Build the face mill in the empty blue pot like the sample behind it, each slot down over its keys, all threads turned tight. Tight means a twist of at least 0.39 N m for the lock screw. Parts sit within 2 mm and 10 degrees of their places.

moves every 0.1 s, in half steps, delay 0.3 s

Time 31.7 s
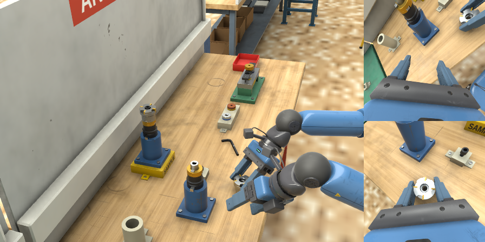C532 R530707485437572471458500591048e646668513 L526687442441574532581550531068e635668409

R481432487500484500500
R471432479500472500500
R466432480501464502500
R469438480500462500500
R471442479498462501500
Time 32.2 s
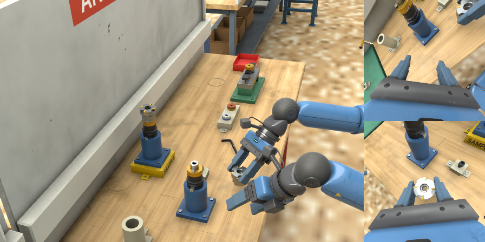C532 R526694483441572464448500585048e639666513 L526687442441574532581551531068e635668409

R473442480498460501500
R475442481500460500500
R472442481500462500500
R472444481500462500500
R471444483500462500500
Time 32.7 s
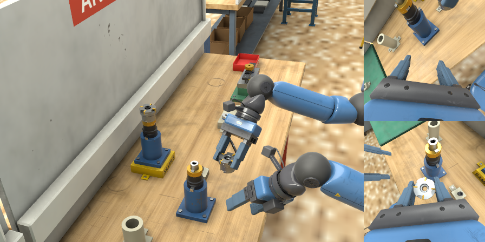C532 R517676476460572443418500558048e619660513 L526687442441574532581551531068e635668409

R471444483500462500500
R469446483498462501500
R457458477498464501500
R448474471501468502500
R453498467501480502500
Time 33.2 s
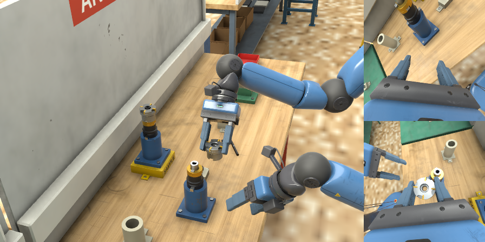C532 R509664472481571433404500528048e597647513 L526687442441574532581551531068e635668409

R463514472
R480514485500500500500
hold
hold
hold
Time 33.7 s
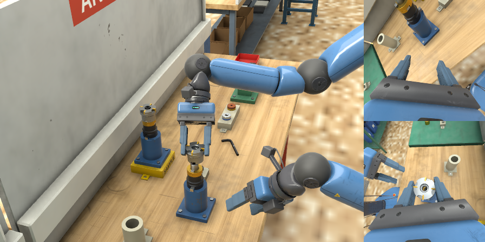C532 R498663465492571430401500512048e582632510 L526688442441574532581550531068e635668409

hold
hold
R502498499
R502498499
hold
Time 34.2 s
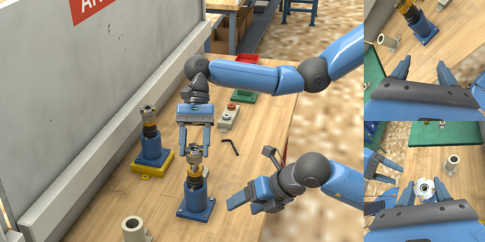C532 R498663465492572431401500512048e582632510 L526687442441574532581550531068e635668409

hold
R501510502
R502520503
R504520502
R501514502
R500514500
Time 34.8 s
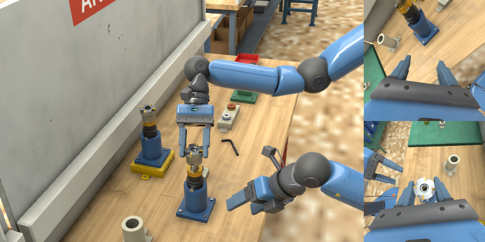C532 R498665465492572431401500512048e583632510 L526687442441574532581550531068e635668409

R502512499
R502504499
R503500500
hold
hold
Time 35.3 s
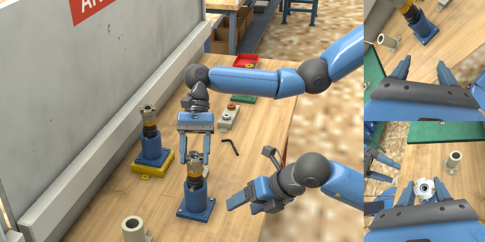C532 R498670465492571431401500512048e583633510 L526687442441574532581550531068e635668409

R503502500500500500525
hold
hold
hold
R500500500
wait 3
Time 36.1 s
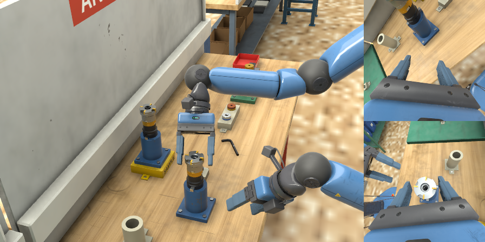C532 R499670465492571430401500512073e583633510 L526687442441574532581550531068e635668409

R502492510
R503480529500498500500
R506492550502496503500
R505526563506494505500
R506548561518480515500
R502546552531454534500
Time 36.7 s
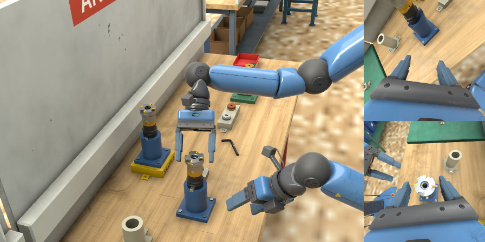C532 R499668471492572431401499511073e584633513 L526687442441574532581550531068e635668409

R503542542538434544500
R503538539541426545500
R505536538542422539500
R506536540541420535500
R507536541540416528500
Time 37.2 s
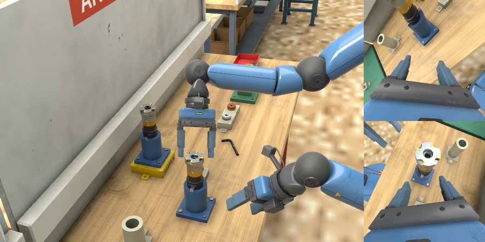C532 R500680485494586450411473463073e583633514 L526687442441574532581550531068e635668409

R507538541538414522500
R508534539536414516500
R510534539537412511500
R510532539532424507500
R510532535523446501500
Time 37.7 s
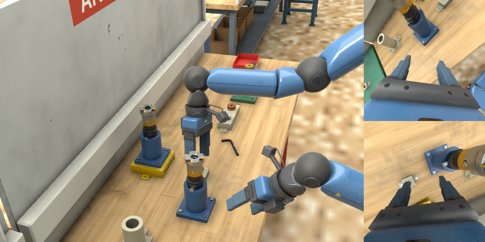C532 R502690496498598482474482405073e582632511 L526687442441574532581551531068e635668409

R508526529514468500500
hold
hold
hold
hold
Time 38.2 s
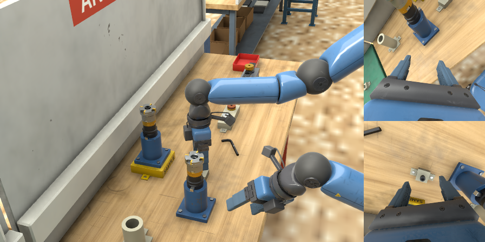C532 R504697504500600500518500402073e583633509 L526687442441574532581551531068e635668409

hold
R500514500500500500462
R500530500
R500534500
R500528500
R500516500
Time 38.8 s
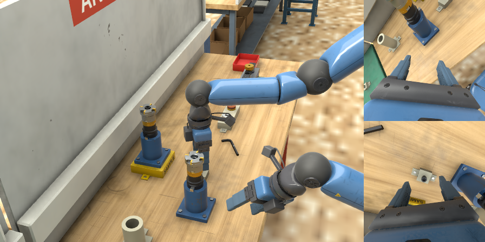C532 R504701504500600500518500402073e583632509 L526687442441574532581551531068e635668409

hold
hold
hold
R500500500
hold
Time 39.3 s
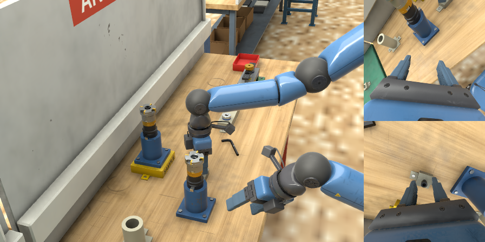C532 R504705504500600500518500402035e582631509 L526687442441574532581550531068e635668409

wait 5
R498498501
hold
hold
R503500500
R503500500500500500464
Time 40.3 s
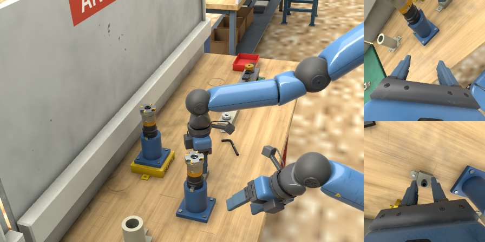C532 R503704504500600500518500402035e582631509 L526687442441574532581551531068e635668409

hold
hold
hold
hold
hold
hold
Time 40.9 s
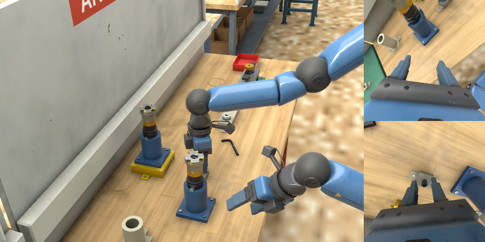C532 R503705504500600500518500402022e582631509 L526687442441574532581551531068e635668409

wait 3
R500494500e498492501 L500494500
R500480500e498478501 L500480500e500480500
R500464500e498464501 L500466500e500466500
R500456500e500458500 L502458499e500458500
R502460499e500458500 L503460500e502460499
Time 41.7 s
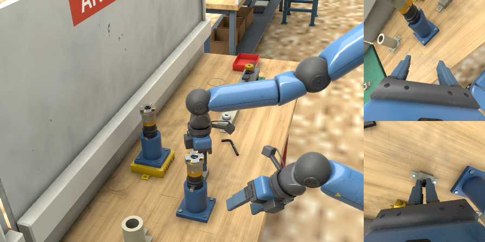C532 R503703504500600500518500402013e582629509 L526685442441574532581550531068e635666409

R502472499e500470500 L503472500e502470499
hold
hold
hold
hold
